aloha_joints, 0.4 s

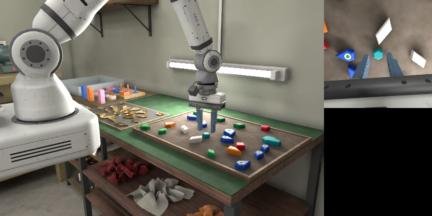R joints 13 42 114 0 24 -37, 532 -106 45, 0 0 -100, -41 91 0, 36. Torso joints 508. Base. Camera -53 -733 355, 53 81 -27, 83 -55 -3
[0.220, 0.733, 1.982, -0.002, 0.426, -0.638, 0.33, 0.508, 0.000, 0.000, 0.000]

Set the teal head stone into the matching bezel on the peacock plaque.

[0.222, 0.765, 1.982, -0.002, 0.395, -0.617, 0.33, 0.508, 0.000, 0.000, 0.000]
